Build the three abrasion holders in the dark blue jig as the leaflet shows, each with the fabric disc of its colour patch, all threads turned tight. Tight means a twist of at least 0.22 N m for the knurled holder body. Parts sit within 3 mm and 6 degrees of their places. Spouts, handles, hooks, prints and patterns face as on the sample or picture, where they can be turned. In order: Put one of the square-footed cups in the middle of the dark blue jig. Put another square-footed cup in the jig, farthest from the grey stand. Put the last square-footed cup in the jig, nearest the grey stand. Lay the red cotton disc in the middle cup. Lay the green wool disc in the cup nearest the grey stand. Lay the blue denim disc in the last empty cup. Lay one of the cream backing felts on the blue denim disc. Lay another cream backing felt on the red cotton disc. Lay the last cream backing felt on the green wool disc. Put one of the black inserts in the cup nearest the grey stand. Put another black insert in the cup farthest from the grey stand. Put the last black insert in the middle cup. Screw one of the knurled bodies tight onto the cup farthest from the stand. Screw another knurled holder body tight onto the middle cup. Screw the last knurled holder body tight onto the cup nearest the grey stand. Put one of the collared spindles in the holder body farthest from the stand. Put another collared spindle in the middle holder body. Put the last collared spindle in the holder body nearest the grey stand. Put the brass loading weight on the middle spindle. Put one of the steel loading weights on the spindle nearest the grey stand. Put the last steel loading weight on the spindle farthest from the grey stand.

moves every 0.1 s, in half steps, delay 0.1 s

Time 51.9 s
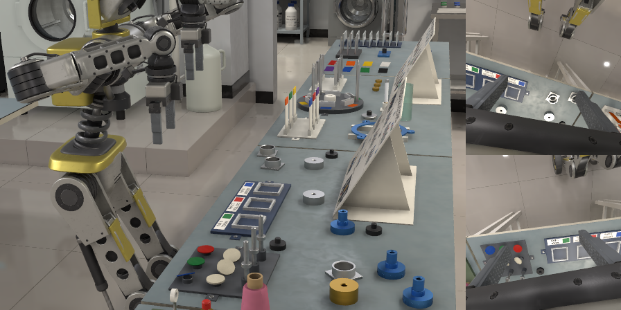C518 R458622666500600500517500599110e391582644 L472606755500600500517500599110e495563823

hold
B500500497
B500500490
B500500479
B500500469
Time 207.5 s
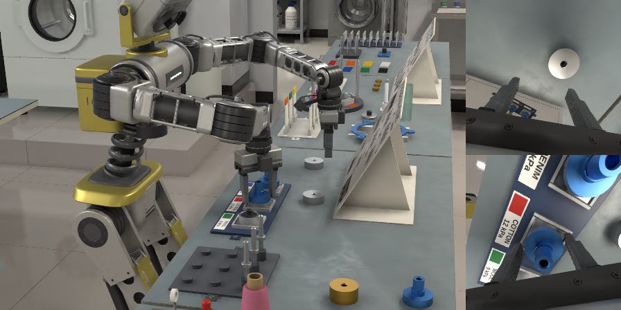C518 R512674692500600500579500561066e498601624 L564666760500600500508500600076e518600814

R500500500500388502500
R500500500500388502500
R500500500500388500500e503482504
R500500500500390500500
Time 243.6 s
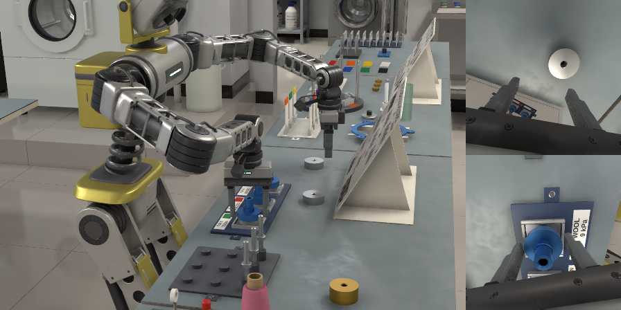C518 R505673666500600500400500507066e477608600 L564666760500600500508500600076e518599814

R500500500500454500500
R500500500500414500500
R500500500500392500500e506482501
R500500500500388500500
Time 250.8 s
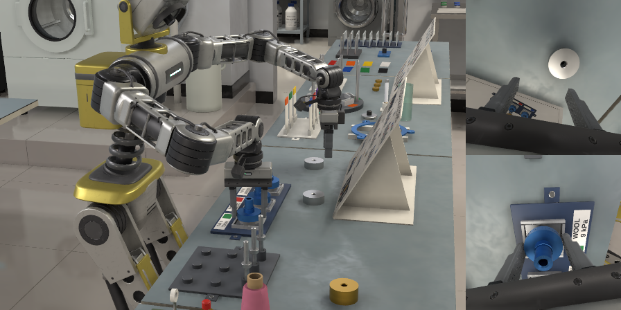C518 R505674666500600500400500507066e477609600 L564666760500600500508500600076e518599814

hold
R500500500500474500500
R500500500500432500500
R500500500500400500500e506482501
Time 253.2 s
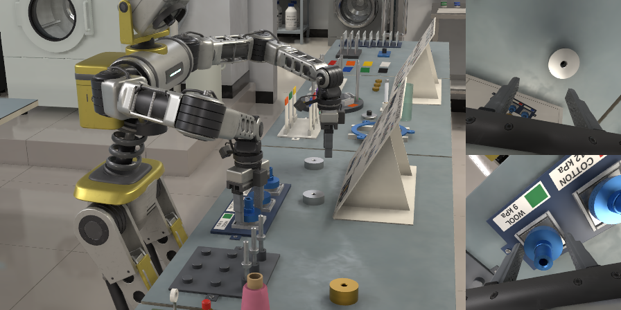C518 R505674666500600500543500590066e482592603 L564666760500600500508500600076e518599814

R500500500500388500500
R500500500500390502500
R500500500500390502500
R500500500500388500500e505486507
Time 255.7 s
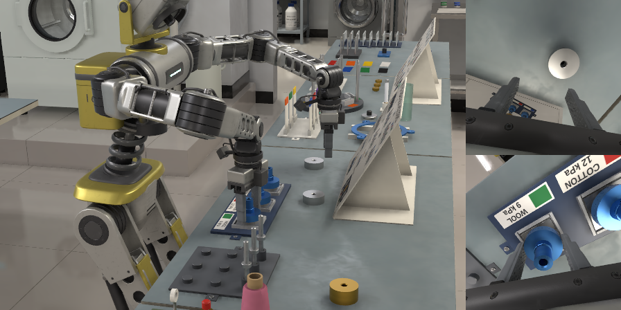C518 R505674666500600500568500573055e482593603 L564666760500600500508500600076e518599814

R502500498500596500500
R500500498498586500500
R500500498498576500500e500504500
R500500500500572500500
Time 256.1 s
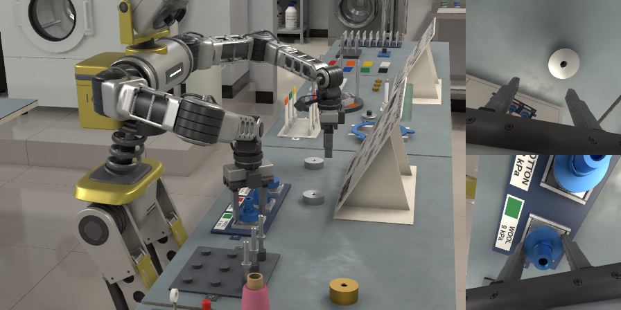C518 R505674666500600500599500515057e481595602 L564666760500600500508500600076e518599814

R500500500500568500500
R500500500500544500500
hold
hold
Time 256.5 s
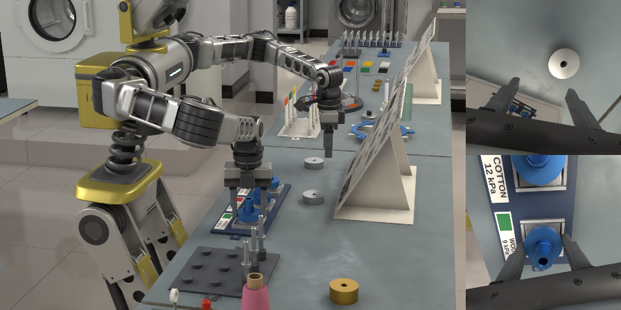C518 R505674666500600500600500491056e481596602 L564666760500600500508500600076e518599814

hold
R500500500500504500513
hold
hold
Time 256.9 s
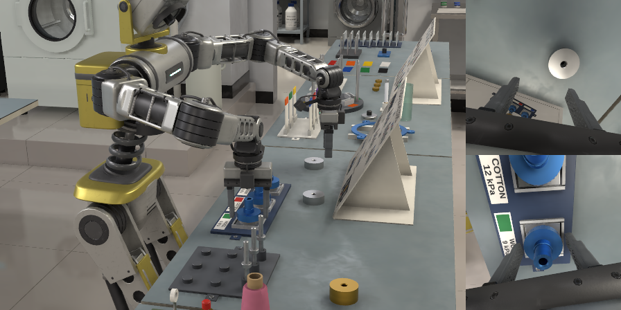C518 R505674666500600500599500490069e481596602 L564666760500600500508500600076e518599814

hold
R500500500500476500500
R500500500500430500500
R500492500500424500500e505480503
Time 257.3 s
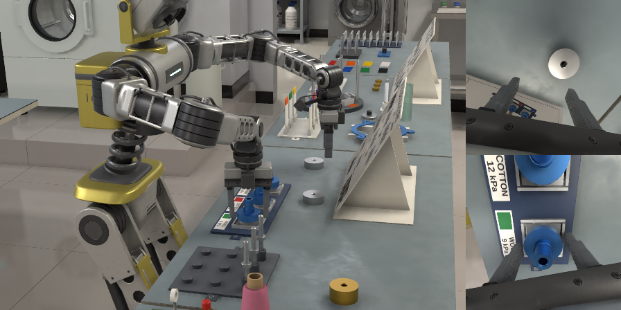C518 R505674666500600500599500512069e481596602 L564666760500600500508500600076e518599814

R500476500500458500500
R501456494500484500500
R502438481500488500500
R503432465500478500500
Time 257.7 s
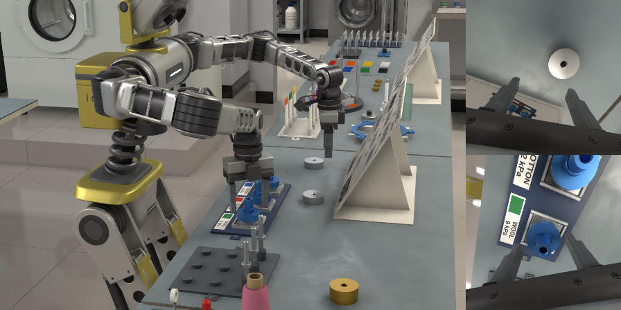C518 R506663663500600500593500536069e479589600 L564666760500600500508500600076e518599814

R505438444500470500500
R508450429500464502500
R509460421500462502500
R510466416500460500500
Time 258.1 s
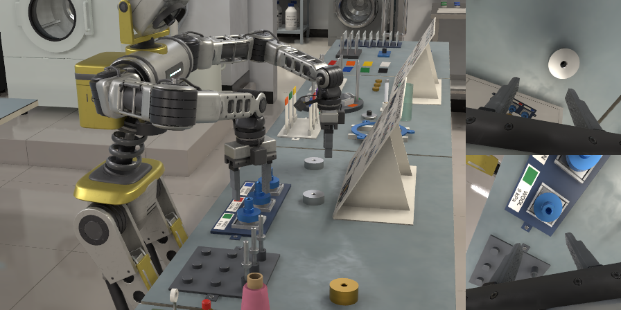C518 R507654650500600501583500556069e466585592 L564666760500600500508500600076e518599814

R509470414500460500500
R509472414498462500500
R509474414498462500500
R510480418500464500500e455496487
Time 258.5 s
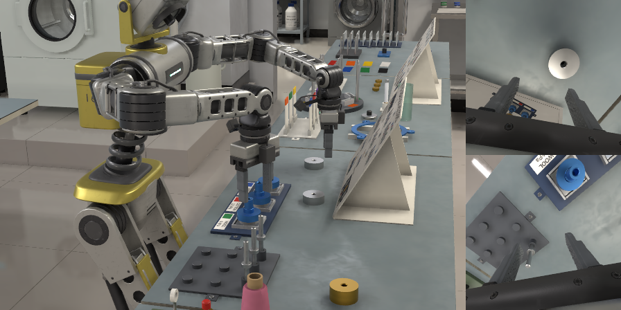C518 R509647632500600500563500577069e453585587 L564666760500600500508500600076e518599814

R507492425500468500500
R505506444498476500500
R504518469498486500500
R502518489
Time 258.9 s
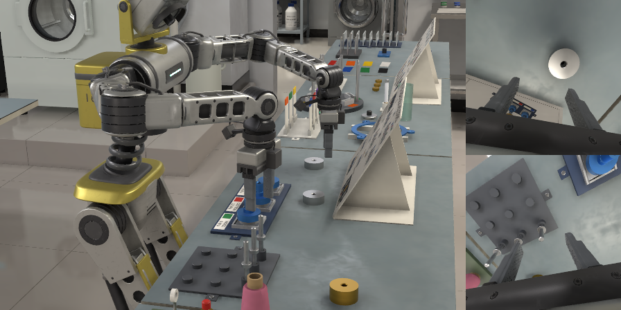C518 R511648620500600500549500587069e448585585 L564666760500600500508500600076e518599814

hold
hold
hold
R500510500500500500461
R500522500
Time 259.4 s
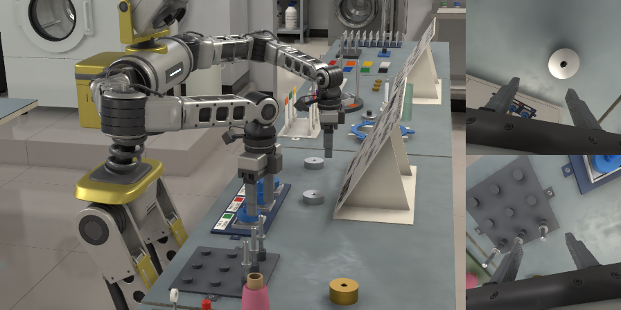C518 R511649619500600500548500588069e448586585 L564666760500600500508500600076e518599814

R500536500
R498540500500500498500
R498534500
R498522498
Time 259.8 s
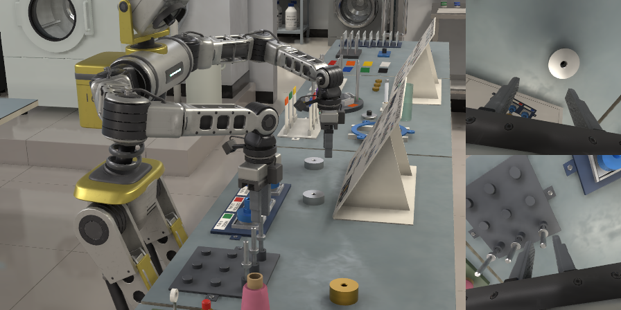C518 R510657619500600500548500588030e448588585 L564666760500600500508500600076e518599814

R500510500
hold
R500500500
hold
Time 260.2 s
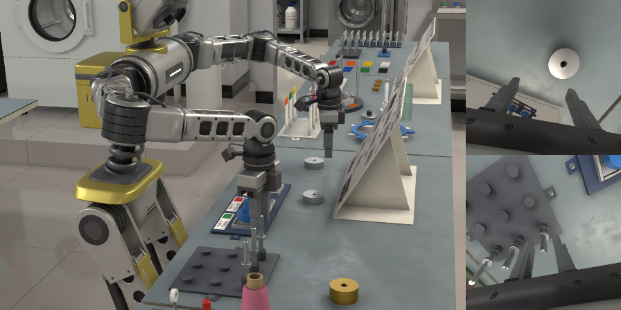C518 R510659619500600500548500588030e448589585 L564666760500600500508500600076e518599814

R500500500500498500477
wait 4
R500500500500500500497
R500496500500500500504
R500484500
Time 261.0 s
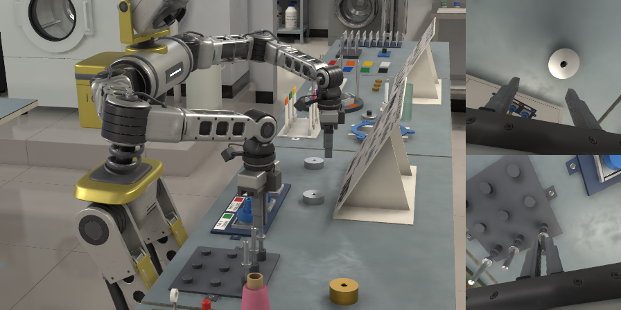C518 R510659619500600500547500588009e448589585 L564666760500600500508500600076e518599814

R500466502
R500444508
R502430522
R506432552e529470511
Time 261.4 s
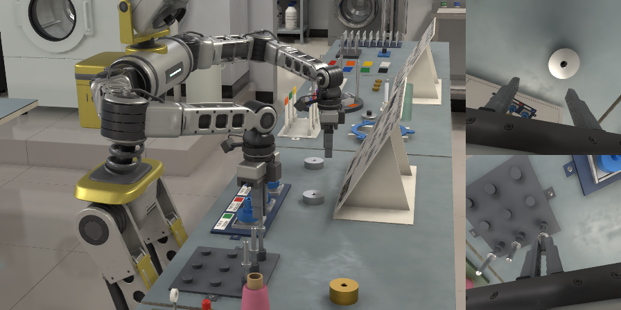C518 R510650621501600500548500588009e448586585 L564666760500600500508500600076e518599814

R508444580e546462517
R509458596
R509470604
R511478606
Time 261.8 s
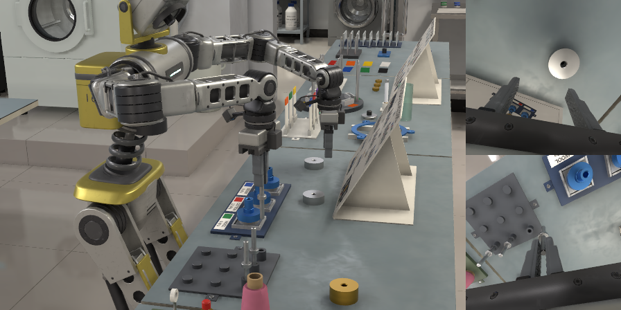C518 R512638641500600499548500588009e461579591 L564666760500600500508500600076e518599814

R511482608
R509486608e579472558
R509486608e576472562
R511486608e573476571
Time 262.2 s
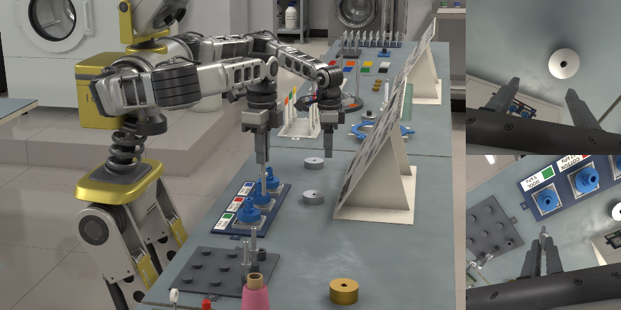C518 R514635661500600499547501588009e478573603 L564666760500600500508500600076e518599814

R511486608e568480576
R511486608e563482581
R512486610e558484586
R510490610e551486592
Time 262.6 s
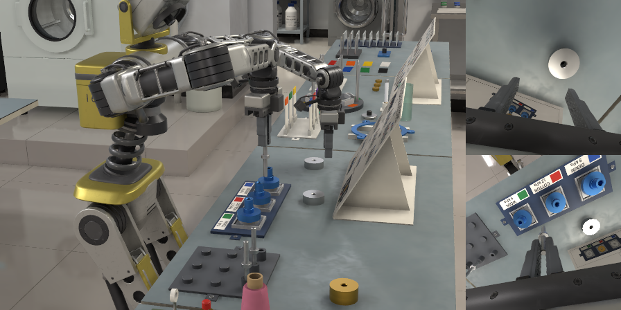C518 R517632687500600500548500588009e492569620 L564666760500600500508500600076e518599814

R509494608
R511500608
R511508604502500500500
R509524586
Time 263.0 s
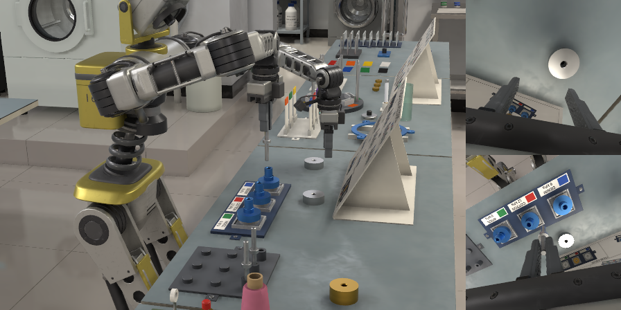C518 R518631708500600500548500588009e500569642 L564666760500600500508500600076e518599814

R506538562
R505540534
R502532512
R500516502
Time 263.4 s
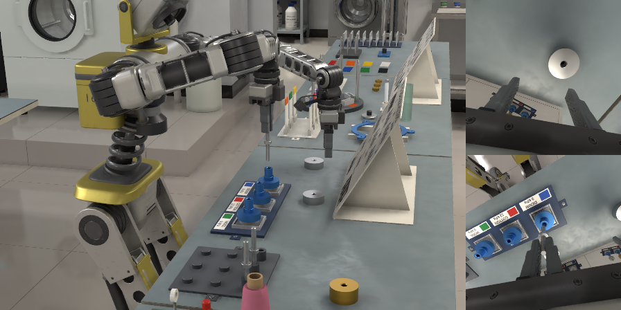C518 R519639720500600500548500588009e503573650 L564666760500600500508500600076e518599814

hold
hold
R500500498
R502502498
